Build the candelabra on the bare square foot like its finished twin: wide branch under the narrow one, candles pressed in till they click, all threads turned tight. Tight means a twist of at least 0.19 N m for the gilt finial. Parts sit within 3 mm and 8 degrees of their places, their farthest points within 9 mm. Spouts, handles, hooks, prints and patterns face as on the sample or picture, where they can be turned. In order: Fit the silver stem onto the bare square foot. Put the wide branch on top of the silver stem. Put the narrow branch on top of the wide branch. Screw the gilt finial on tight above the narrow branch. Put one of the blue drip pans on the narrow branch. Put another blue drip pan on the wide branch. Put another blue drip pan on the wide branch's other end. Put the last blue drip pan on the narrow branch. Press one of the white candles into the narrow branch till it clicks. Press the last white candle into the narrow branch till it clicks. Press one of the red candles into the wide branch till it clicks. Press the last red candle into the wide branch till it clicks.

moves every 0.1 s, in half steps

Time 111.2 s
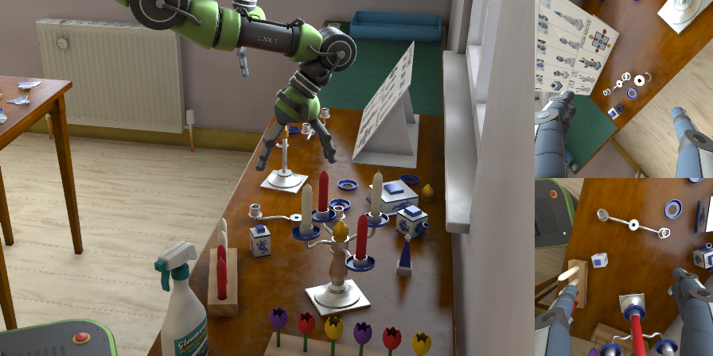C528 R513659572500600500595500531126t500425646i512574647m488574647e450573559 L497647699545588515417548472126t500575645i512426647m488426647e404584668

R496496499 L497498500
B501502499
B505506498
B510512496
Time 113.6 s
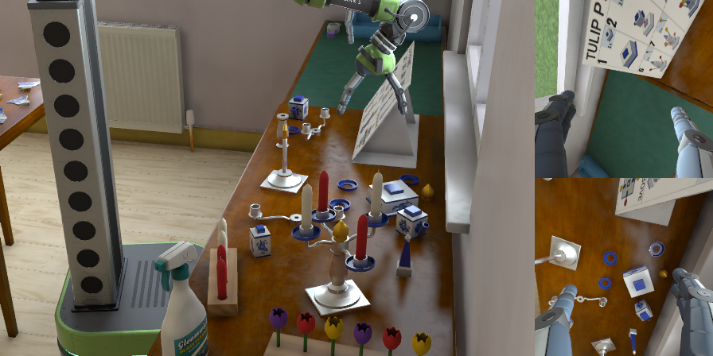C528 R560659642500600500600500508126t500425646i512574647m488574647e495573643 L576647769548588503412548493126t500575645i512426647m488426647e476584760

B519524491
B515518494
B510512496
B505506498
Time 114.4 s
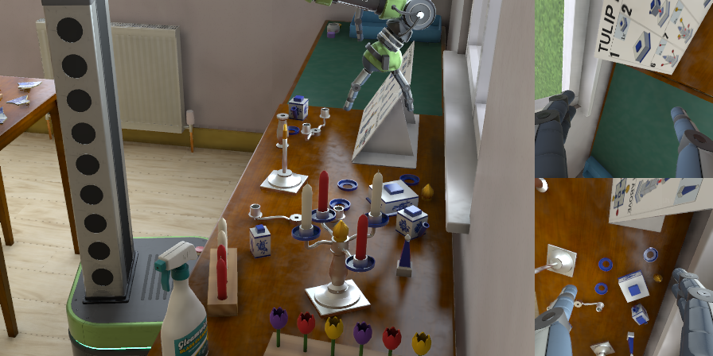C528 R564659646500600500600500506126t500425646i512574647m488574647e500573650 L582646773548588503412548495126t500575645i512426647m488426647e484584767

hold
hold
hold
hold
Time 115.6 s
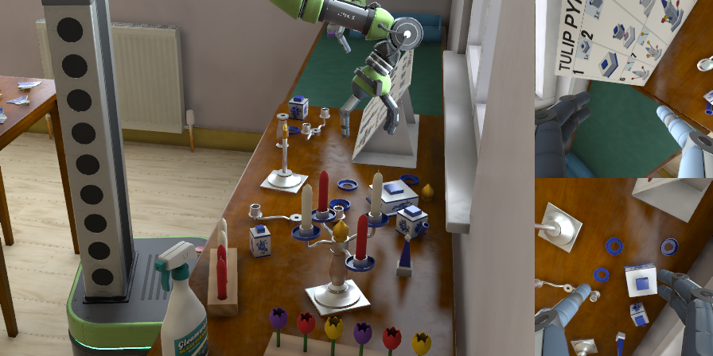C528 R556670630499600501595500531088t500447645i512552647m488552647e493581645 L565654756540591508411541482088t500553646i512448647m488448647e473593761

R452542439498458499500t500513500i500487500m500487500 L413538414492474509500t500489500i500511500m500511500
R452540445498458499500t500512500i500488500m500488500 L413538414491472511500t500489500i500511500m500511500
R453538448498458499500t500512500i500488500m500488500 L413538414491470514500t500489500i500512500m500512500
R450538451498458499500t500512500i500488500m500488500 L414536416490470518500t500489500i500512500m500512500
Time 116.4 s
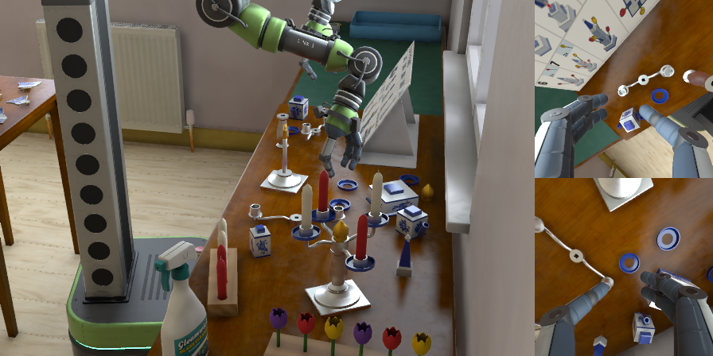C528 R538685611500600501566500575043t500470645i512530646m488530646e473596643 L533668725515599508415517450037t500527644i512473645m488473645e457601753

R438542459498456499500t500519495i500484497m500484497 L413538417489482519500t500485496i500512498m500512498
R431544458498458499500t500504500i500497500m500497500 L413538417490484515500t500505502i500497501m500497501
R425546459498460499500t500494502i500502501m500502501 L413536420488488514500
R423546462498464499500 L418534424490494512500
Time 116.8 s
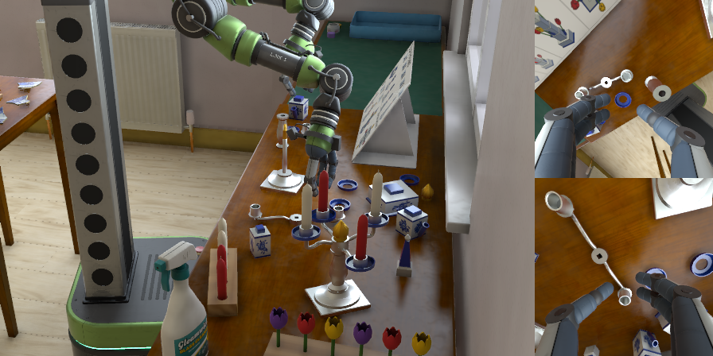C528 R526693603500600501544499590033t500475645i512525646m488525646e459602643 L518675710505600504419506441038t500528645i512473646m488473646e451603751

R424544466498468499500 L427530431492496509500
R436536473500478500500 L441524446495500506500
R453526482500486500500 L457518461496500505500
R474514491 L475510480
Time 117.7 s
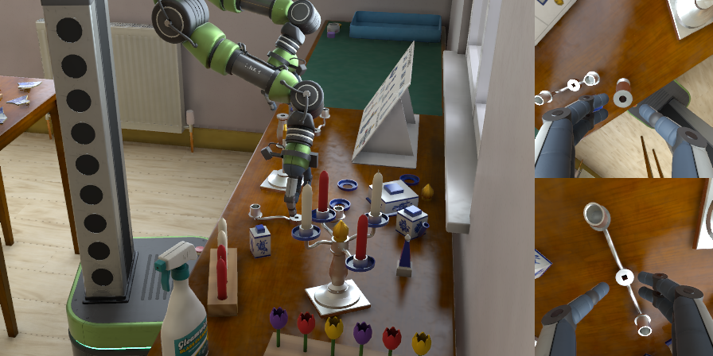C528 R514700598500600501531499595039t500471645i512527646m488527646e448606644 L507680700500600501420501441041t500530645i512471646m488471646e447604749

hold
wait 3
R497496503 L497498503
hold
hold
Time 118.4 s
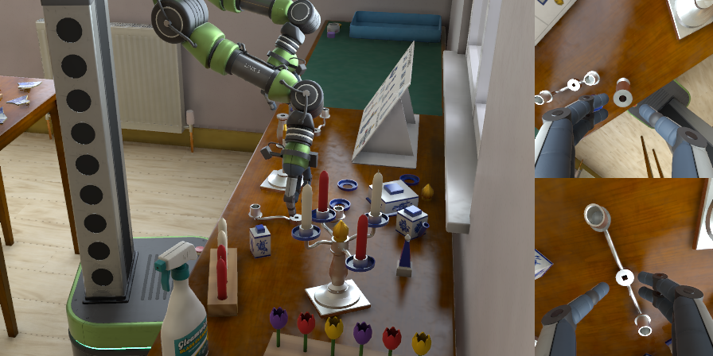C528 R514700598500600501531499595039t500471645i512527646m488527646e448606644 L507680700500600501419501441041t500530645i512471646m488471646e446604750

hold
R499516502497498500500 L499516502
R500534503t500504500i500496500m500496500 L499534502497500500500t500496500i500503500m500503500
R502544501t500505500 L499546502i500504500m500504500
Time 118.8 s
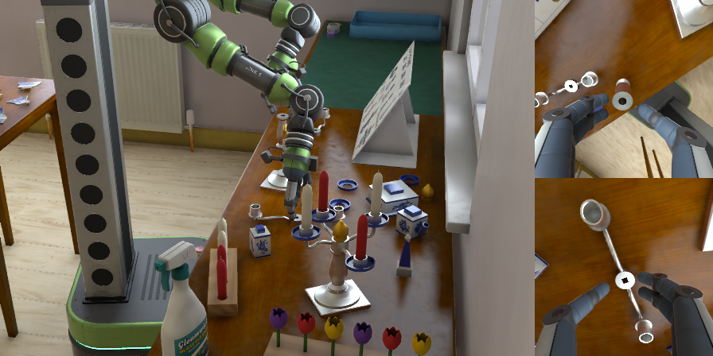C528 R514704598500600500530500595036t500473645i512526646m488526646e450605644 L507683700500600500419500441038t500528645i512473646m488473646e447604749

R502540501i500495500m500495500 L502542501t500496500
R502526501t500505500i500496500m500496500 L502528501t500496500i500504500m500504500
Rt500504500i500496500m500496500 Lt500496500i500504500m500504500
Rt500504500i500496500m500496500 Lt500496500
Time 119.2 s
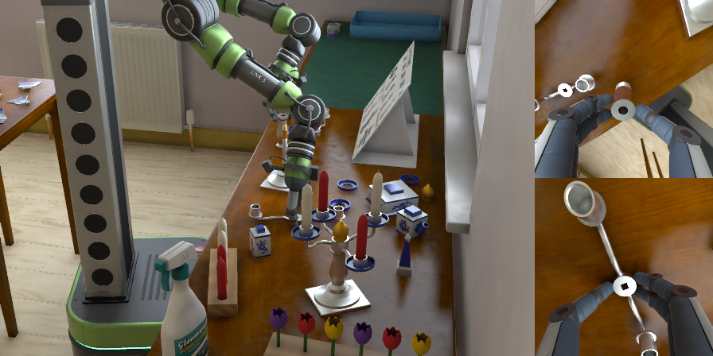C528 R515709598500600500530500595026t500478645i512521646m488521646e454604642 L507688700500600500419500441029t500523645i512477646m488477646e449603748

Rt500504500i500496500m500496500 Lt500496500i500504500m500504500
R496498502t500499500i500501500m500496500 Lt500499500
Rt500502500i500498500m500499500 Lt500501500i500504500m500499500
Rt500507497i500495498m500496498
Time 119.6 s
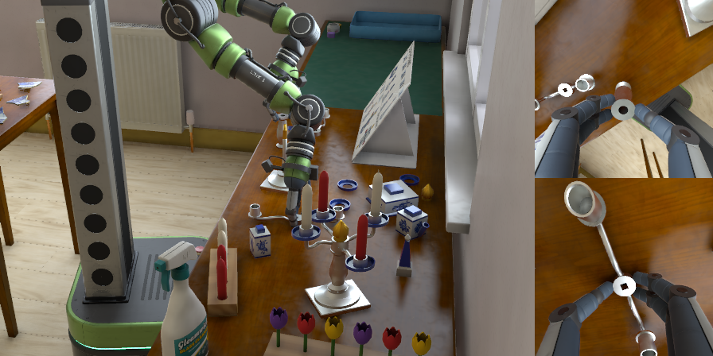C528 R515708598500600500530500595025t500478646i512521647m488519647e454604642 L507688700500600500420500441027t500523645i512480646m488478646e449603748

R497496500t500511497i500492498m500494498 L497496500t500499500i500499500m500500501
R498482499t500510497 L494480498t500494498i500501499m500504499
R498462493500496500500 L489462488500498500500t500492498i500504499m500506499
R501440477500492500500i500492497m500493498 L478444466500496500500t500494498i500504499
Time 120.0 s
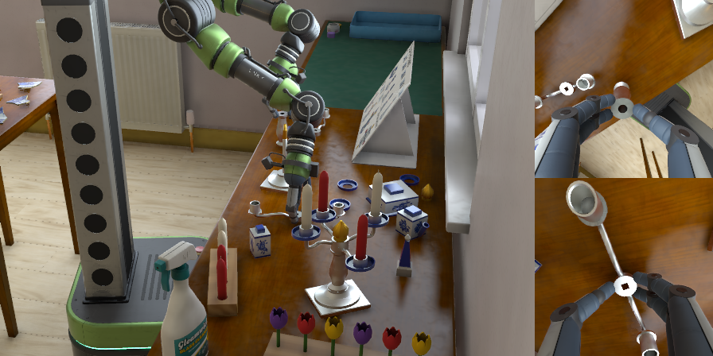C528 R515705597500600500529500596022t500480645i512521647m488519646e452605643 L506684698500600500420500440024t500520645i512480646m488479647e448603749

R499426460500488500500i500491497 L466434443500492500500t500495499i500505499
R498424449500484500500t500510497i500490497m500492497 L456430424500486500500t500494498i500506498m500506498
R498430446500484500500t500511496i500490497m500491497 L452430413500480500500t500492498m500507498
R499446455498488499500t500512496i500489497m500490497 L462428406500474500500t500491497i500507498m500508498
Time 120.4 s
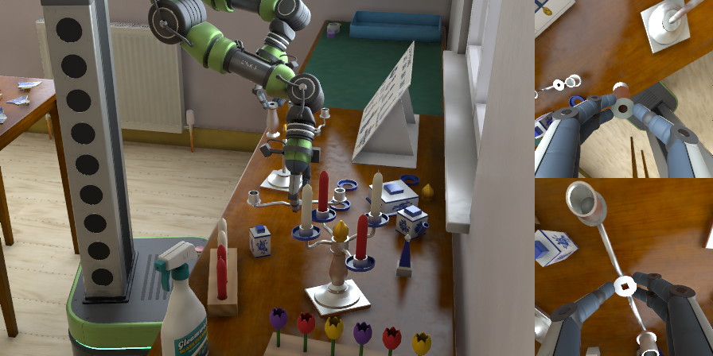C528 R515692588500600500520500598022t500480645i512520647m488519646e447606643 L499672684500600500426500433023t500520645i512481646m488479646e443604747

R501458464498492499500m500491497 L474428403498470499500t500490496m500509497
R500476482 L488426402497466500500t500489496i500508497
L499426401497462500500t500489496i500509497m500510497
R500494500500500500500 L509424401499462502500
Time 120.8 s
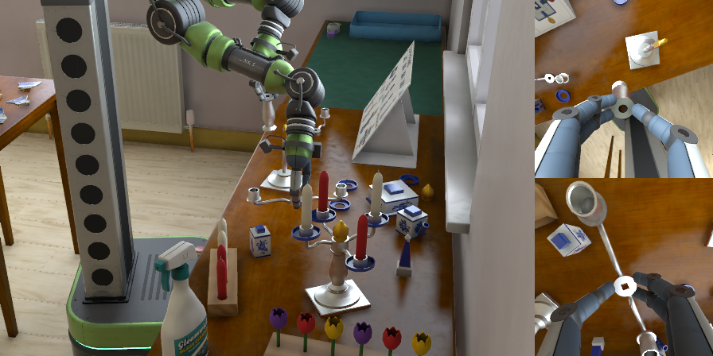C528 R515689585500600500518500598022t500480645i512520647m488518646e446606643 L497659666500600500442500418021t500519644i512482646m488480646e444603742

L515426403500462500500
R499496502 L519430412500466500500i500508498
L521438421498470499500
L519450440498480499500
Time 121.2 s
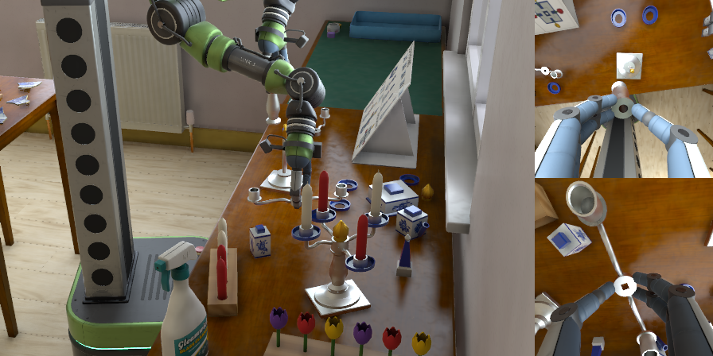C528 R515689585500600500518500598022t500480645i512520647m488518646e446606642 L501648650500600500460500408021t500519644i512482646m488481646e449598732

L515462457498486499500
L506478477
hold
Lt500489496
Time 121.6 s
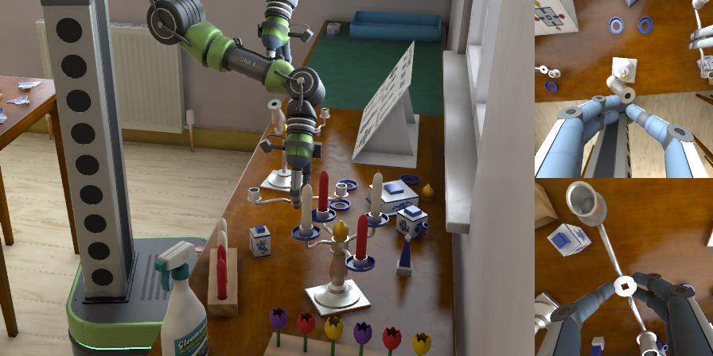C528 R515689585500600500518500598022t500480645i512520647m488518646e446606643 L503644646500600500464500407005t500510641i512489644m488488644e452596727

Lt500494499i500505499m500505499
hold
Lt500505505i500499503m500498503
Lt500505505i500498503m500498503
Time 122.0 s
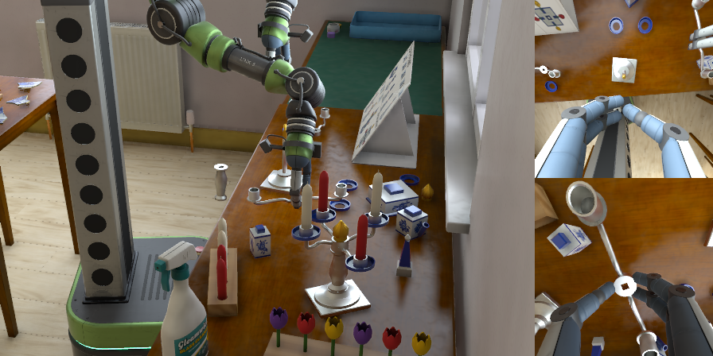C528 R515689585500600500518500598022t500480645i512520647m488518646e446606642 L503644646500600500464500407002t500509643i512490645m488489645e452596727

Lt500503504i500500503m500499503
Lt500498501i500503501m500503501
Lt500495500i500505500m500504500
Lt500495500i500505500m500505500
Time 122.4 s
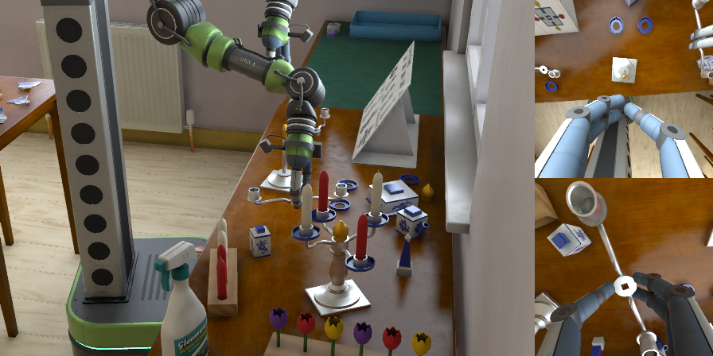C528 R515689585500600500518500598022t500480645i512520647m488518646e446606642 L503644646500600500464500407000t500508645i512493647m488491647e452596727

Lt500496500m500505500
Lt500496498i500504498m500504498
Lt500495497i500504498m500504498
L499498502t500506500i500494500m500493500
Lt500524502i500479502m500478502
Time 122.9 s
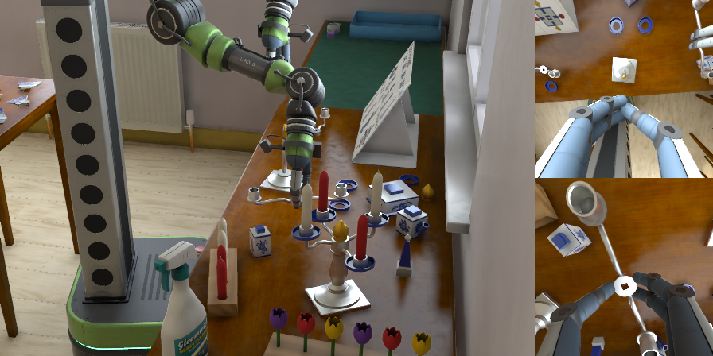C528 R515689585500600500518500598022t500480645i512520647m488518646e446606642 L503644646500600500464500407000t500505644i512495646m488494646e452596727

Lt500531501i500473501m500472501
Lt500528500i500472500m500473500
Li500481499
hold
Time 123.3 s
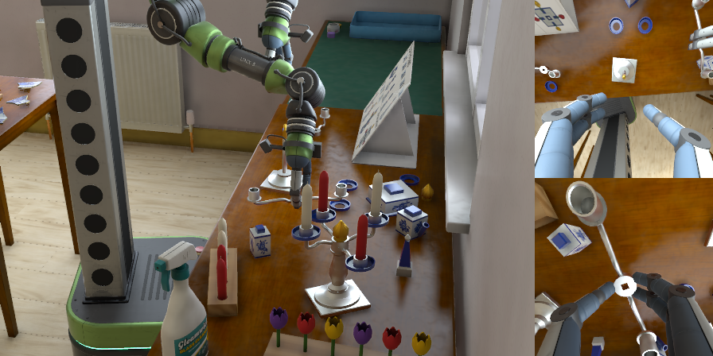C528 R515689585500600500518500598022t500480645i512520647m488518646e446606642 L503644646500600500464500407055t500538646i512465647m488465647e452596727

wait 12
Rt500511496i500488496
hold
hold
hold
hold
R479492503500502500500 L483510512500496500500t500495500i500505500m500505500
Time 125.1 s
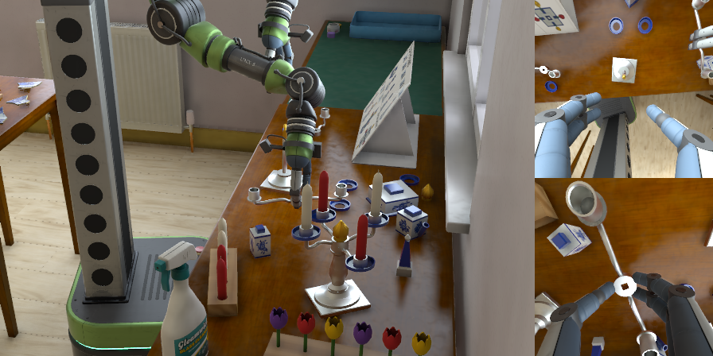C528 R515689585500600500518500598022t500480645i512520647m488518646e446606642 L503644646500600500464500407062t500540645i512461647m488461647e452596727

R456486503500504500500 L467522524500494500500
R428480502500506500500 L445538538500490500500t500495500i500505500m500505500
R409474503500508500500 L431546549500486500500m500502500
R394470503500510500500 L419556557500480500500t500493499i500506499m500506499
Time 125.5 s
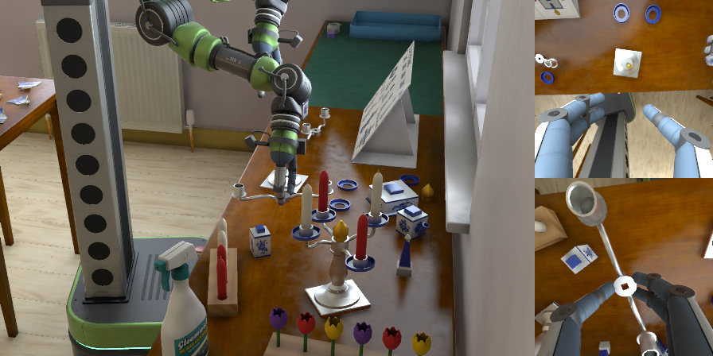C528 R505686585500600500521500598022t500480645i512520647m488518646e437608647 L495650651500600500469500405052t500535646i512466647m488466647e445601734

R385468503500512500500 L413562560500476500500t500499500i500501500m500501500
R380468504500512500500 L412566562500474500500
R380468504500514500500 L412566562500472500500
R381468502500516500500 L411566564500472500500
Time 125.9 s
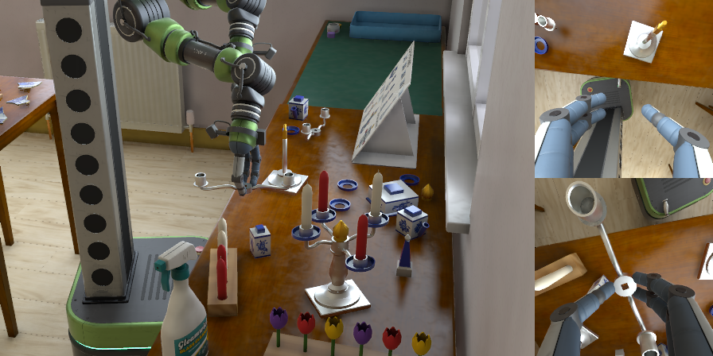C528 R484680585500600500528500596022t500480645i512520647m488518646e423609656 L480662662500600500485500401049t500533645i512467647m488468647e431607749

R381468502499518502500 L411566564500474500500
R380468504499520502500 L411566564500476500500
R380468504499522502500 L412566562500478500500
R380468504499524502500 L419560557498484499500
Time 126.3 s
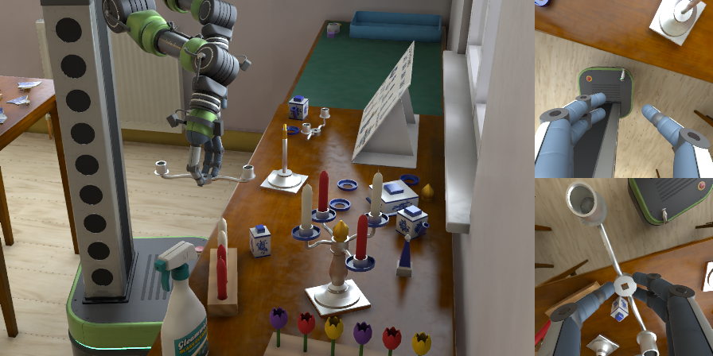C528 R462675586501600500540500592022t500480645i512520647m488518646e415607668 L464674673500600501501501400049t500534646i512467647m488467647e420609764

R380468504499528502500 L428554552498488499500
R381468502499532502500 L443542541
R384470502500534500500 L457532529
R392472501500534500500 L476518516
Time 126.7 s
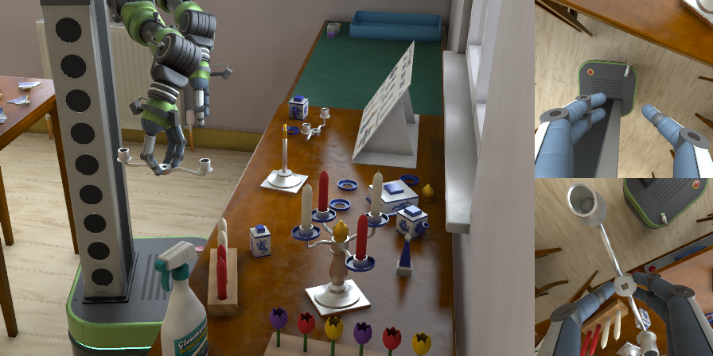C528 R441669586501600500556500583022t500480645i512520647m488518646e415604679 L453682681501600500506500400049t500534646i512467647m488467647e415608775

R402474502500532503500 L488508508
R423480501500526503500
R445484501500520503500
R469492500
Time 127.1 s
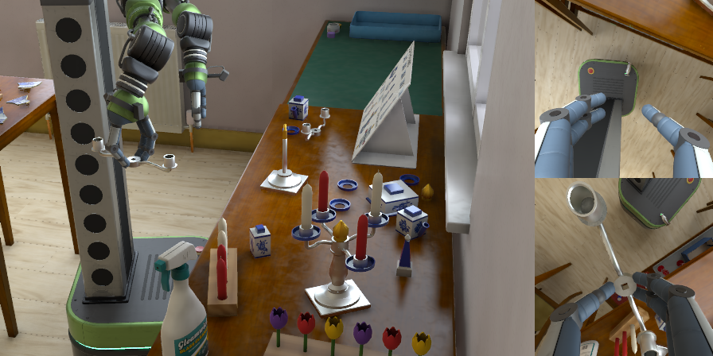C528 R426666586500600500570500572022t500480645i512520647m488518646e421603683 L451683682500600500506500400049t500534646i512467647m488467647e415608776

hold
hold
hold
hold
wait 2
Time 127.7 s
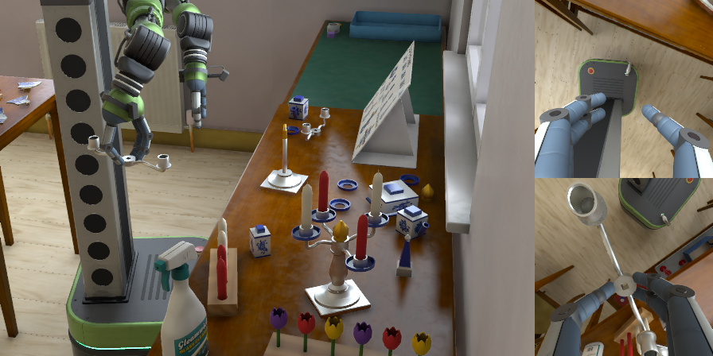C528 R424665586500600500571500570022t500480645i512520647m488518646e421604683 L451683682500600500506500400049t500534646i512467647m488467647e415608776

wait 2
R500500500
R500506500 L499506502
R500512500e500514500 L499512502e500514500
R497520500e502524501 L500522500e500524500
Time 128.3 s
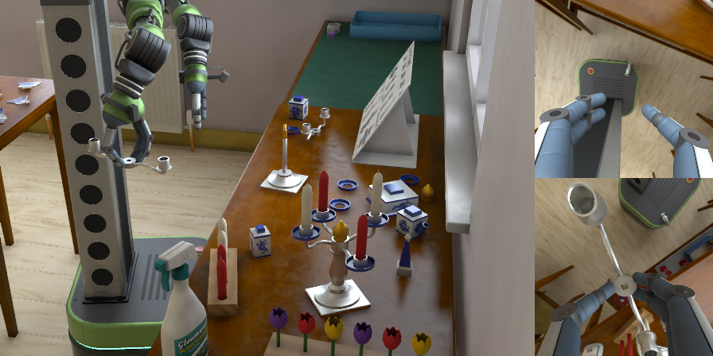C528 R425667586500600500571500570022t500480645i512520647m488518646e421604683 L451685682500600500506500400049t500534646i512467647m488467647e415608776

R497526500e502534501 L500528500e500534500
R499532502e502538501 L500534500e500538500
R500542500e500544500 L499542502e500544500
R500548500e500548500 L499550502e500548500
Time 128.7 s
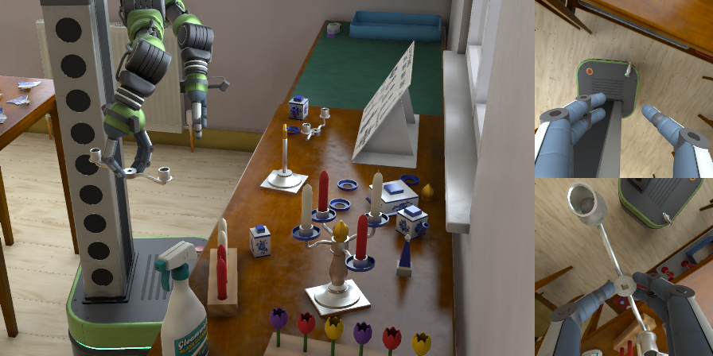C528 R424674586500600500571500570022t500480645i512520647m488518646e421611683 L451692682500600500506500400049t500534646i512467647m488467647e415615776

R500556500e500550500 L499556502e501550498
R499558502e500550500 L499560502e500550497
R499556502e500550500 L499558502e501550498
R499550502e502550501 L500552500e501550498
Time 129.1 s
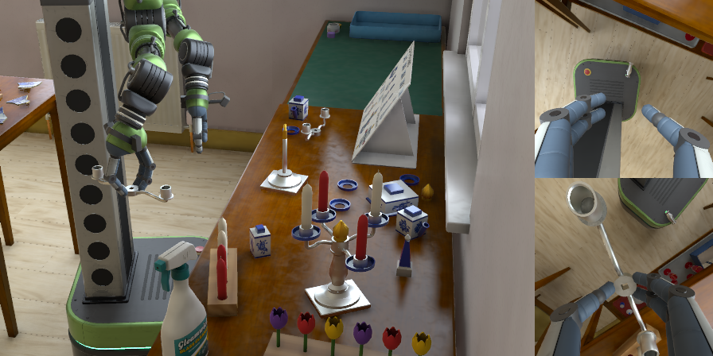C528 R424683586500600500571500570022t500480645i512520647m488518646e421620683 L451701682500600500506500400049t500534646i512467647m488467647e415624775

R499550502e500550500 L500550500e501550498
R499548502e500550500 L500550500e500550500
R499546502e500550500 L499548502e500550500
R500546500e500550500 L499546502e500550500
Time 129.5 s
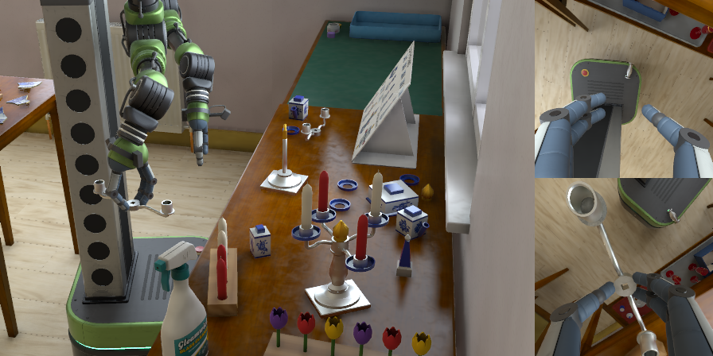C528 R424694586500600500571500570022t500480645i512520647m488518646e421629683 L451711682500600500506500400049t500534646i512467647m488467647e415633775

R500548500e500550500 L499548502e500550500
R500548500e500550500 L499548502e500550500
R499548502e502550501 L500550500e501550498
R499546502e502550501 L500548500e500550500
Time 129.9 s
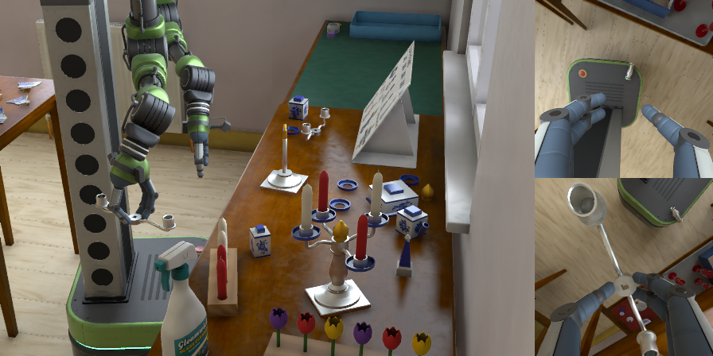C528 R424703586500600500571500570022t500480645i512520647m488518646e421638683 L451720682500600500506500400049t500534646i512467647m488467647e415642775

R499546502e502550501 L500548500e500550500
R499548502e500550500 L499550502e500550500
R499548502e500550500 L499550502e500550500
R500548500e500550500 L499550502e500550500
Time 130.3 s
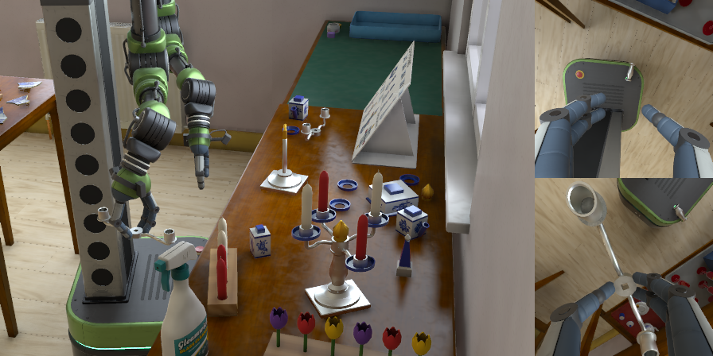C528 R424711586500600500571500570022t500480645i512520647m488518646e421647683 L451728682500600500506500400049t500534646i512467647m488467647e415651775

R500546500e500550500 L500548500e500550500
R500550500e500550500 L500550500e500550500
R499550502e502550501 L500550500e500550500
R499548502e502550501 L499548502e500550500
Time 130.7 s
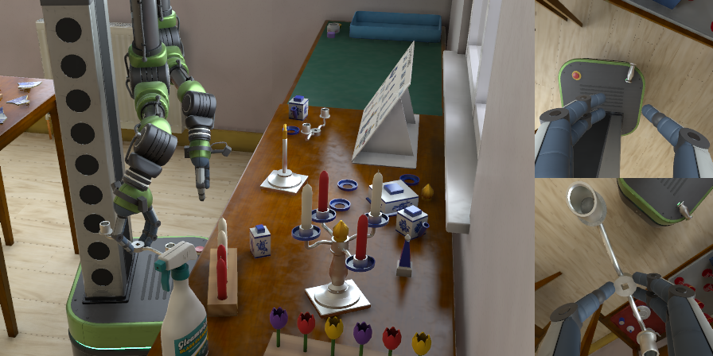C528 R424721586500600500571500570022t500480645i512520647m488518646e421656683 L452739682500600500506500400049t500534646i512467647m488467647e415660775

R499544502t500510497i500487495e502550501 L499546502e500550500
R500548500e500550500 L499550502e500550500
R500548500e500550500 L500550500e500550500
R500550500e500550500 L500550500e501550498
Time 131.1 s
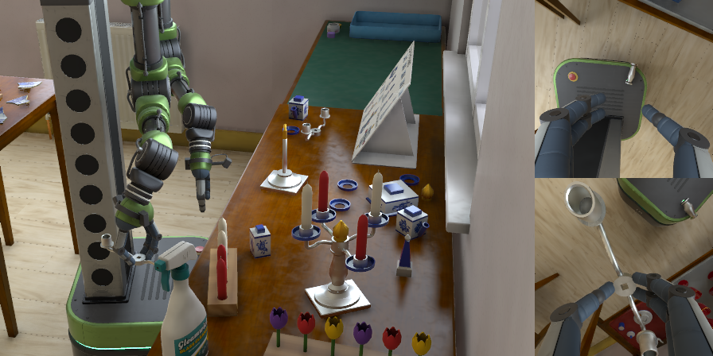C528 R425730586500600500571500570022t500480645i512519646m488518646e421665683 L452748682500600500506500400049t500534646i512467647m488467647e415669775

R498546499e502550501 L500548500e500550500
R497548500e502550501 L499548502e500550500
R499548502e502550501 L499550502e500550500
R499548502e500550500 L499550502e500550500
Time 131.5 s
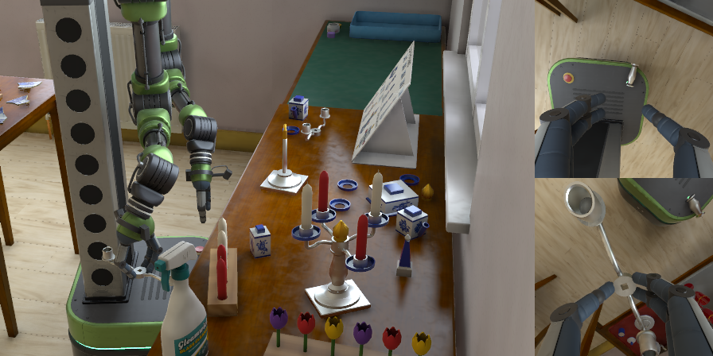C528 R424739586500600500571500570022t500480645i512519646m488518646e421674683 L452757682500600500506500400049t500534646i512467647m488467647e415678775

R500548500e500550500 L500548500e500550500
R500548500e500550500 L498550499e501550498
R500548500e500550500 L500548500e500550500
R499546502e500550500 L499548502e500550500
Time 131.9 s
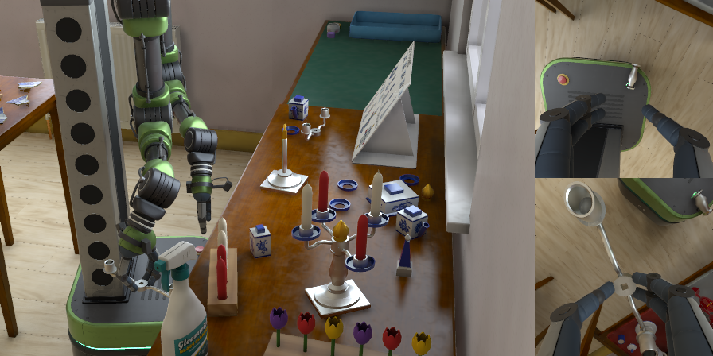C528 R424748586500600500571500570022t500480645i512519646m488518646e421683683 L452766682500600500506500400049t500534646i512467647m488467647e415687775

R499548502e502550501 L499548502e500550500
R499548502e502550501 L499550502e500550500
R500548500e500550500 L500550500e500550500
R500548500e500550500 L500548500e500550500
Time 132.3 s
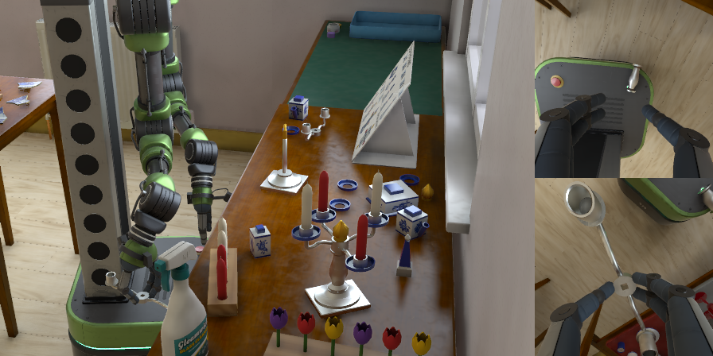C528 R424757586500600500571500570022t500480645i512519646m488518646e421692683 L451775682500600500506500400049t500534646i512467647m488467647e415696775

R500544500e500550500 L500546500e500550500
R500538500e500550503 L500540500e499550502
R500530500e500544503 L499532502e499544502
R499524502e502532501 L499524502e499534502
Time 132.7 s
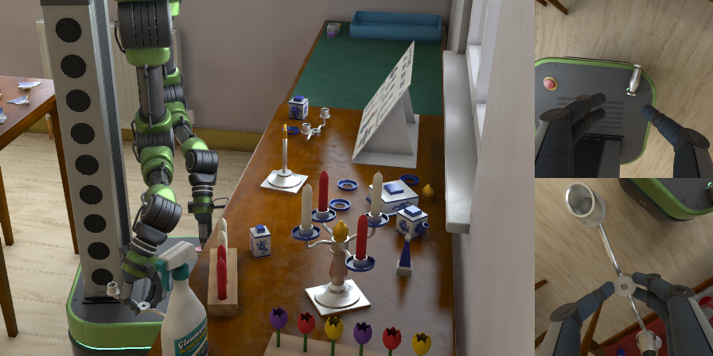C528 R424763586500600500571500570022t500480645i512519646m488518646e421701683 L452781682500600500506500400049t500534646i512467647m488467647e415705776

R499516502e502520501 L499518502e500520500
hold
R500504500
hold
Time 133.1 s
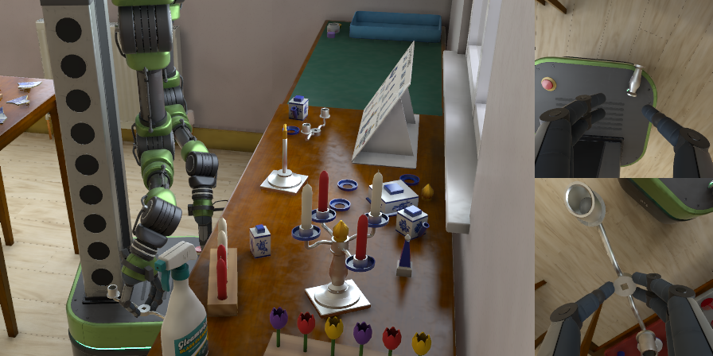C528 R424765586500600500571500570022t500480645i512519646m488518646e421704683 L451783682500600500506500400049t500534646i512467647m488467647e415708776

R500500500
hold
hold
L499518494500502500500
L502540488500504500500
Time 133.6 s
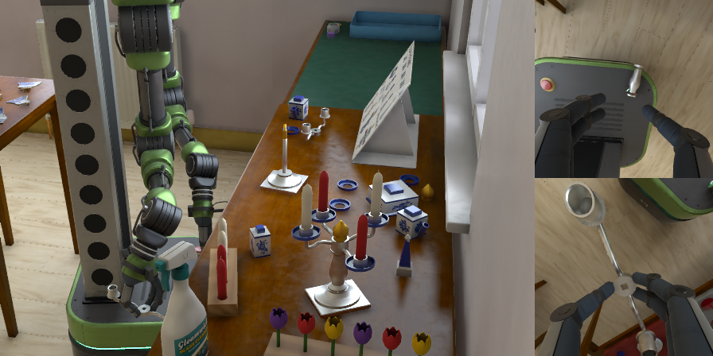C528 R424765586500600500571500570022t500480645i512519646m488518646e421704683 L451784682500600500506500400049t500534646i512467647m488467647e415708775

L503566481500508500500
L504582477499512502500
L503594474499514502500
L505598473500514500500
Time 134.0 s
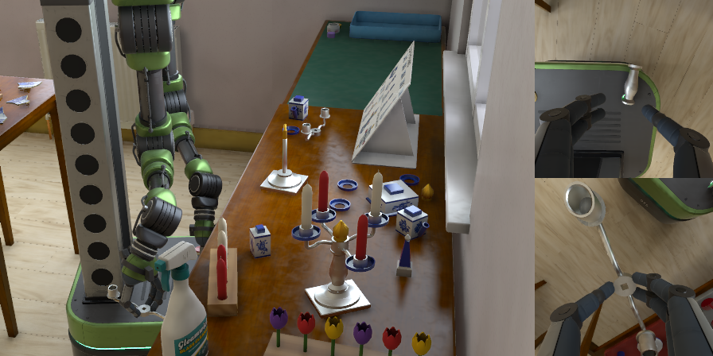C528 R424765586500600500571500570022t500480645i512519646m488518646e421704683 L452800677499600500498500400049t500534646i512467647m488467647e419708767

L505598475500512500500
L502592478500510500500
L500582487500508500500
L499572494
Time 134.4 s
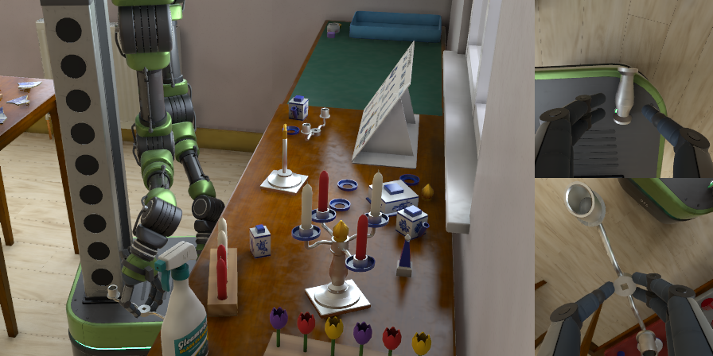C528 R424765586500600500571500570022t500480645i512519646m488518646e421704683 L453816674499600501492500400049t500534646i512467647m488467647e425708754

L500558500
L500546500
L500528500
hold
